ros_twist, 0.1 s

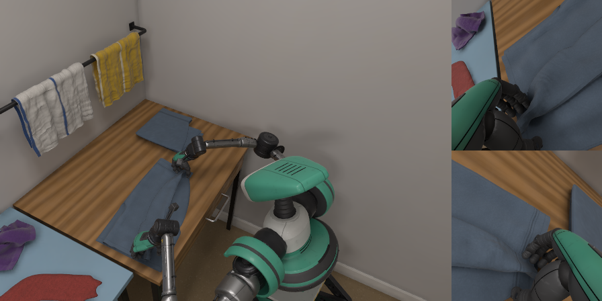R 628 -35 870, -13 -2 -99, 99 2 -13, 45, tips 15 17 124, 21 77 125, 4 77 125, -13 77 122, -27 79 109. L 447 329 875, -13 -6 -99, -91 -38 15, 45, tips 15 -17 124, 21 -77 126, 4 -77 125, -13 -77 121, -28 -79 109. Base. Camera -61 711 1952, 39 -62 -67, -80 -60 9

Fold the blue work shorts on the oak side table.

right_twist: {linear: {x: -0.047, y: -0.009, z: 0.000}, angular: {x: 0.00, y: 0.00, z: 0.00}}
right_gripper: {position: 0.045}
right_thumb: {thumb_x: 0.000, thumb_y: 0.000, thumb_z: 0.000}
right_index: {index_x: 0.000, index_y: 0.000, index_z: 0.000}
right_middle: {middle_x: 0.000, middle_y: 0.000, middle_z: 0.000}
right_ring: {ring_x: 0.000, ring_y: 0.000, ring_z: 0.000}
right_little: {little_x: 0.000, little_y: 0.000, little_z: 0.000}
left_twist: {linear: {x: -0.035, y: -0.003, z: 0.000}, angular: {x: 0.00, y: 0.00, z: 0.00}}
left_gripper: {position: 0.045}
left_thumb: {thumb_x: 0.000, thumb_y: 0.000, thumb_z: 0.000}
left_index: {index_x: 0.000, index_y: 0.000, index_z: 0.000}
left_middle: {middle_x: 0.000, middle_y: 0.000, middle_z: 0.000}
left_ring: {ring_x: 0.000, ring_y: 0.000, ring_z: 0.000}
left_little: {little_x: 0.000, little_y: 0.000, little_z: 0.000}
cmd_vel: {linear: {x: 0.000, y: 0.000}, angular: {z: 0.00}}
